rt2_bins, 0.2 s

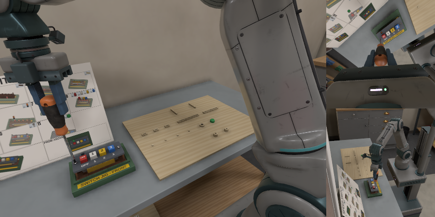R 441 336 1083, -3 0 -100, -51 -86 1, 31. Camera 14 280 1270, 77 -41 -49, -49 -87 -4

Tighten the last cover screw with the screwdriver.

0 127 127 128 127 128 44 205
